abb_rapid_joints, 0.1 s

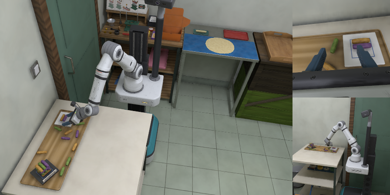R joints 20 33 113 -83 50 -42, 523 -344 917, 1 -81 -59, -100 0 -2, 68. Torso joints 450. Base. Camera 1472 268 2180, -70 -8 -71, -16 99 5
MoveAbsJ [19.6,33.2,112.8,-82.6,49.8,-42.0], vmax, fine, tool0;
g_MoveTo 67.8;
Set_torso [449.8];
Set_base [0.0,0.0,0.0];

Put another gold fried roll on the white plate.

MoveAbsJ [14.9,36.6,106.0,-76.6,54.1,-44.9], vmax, fine, tool0;
Set_base [-0.2,0.0,0.0];
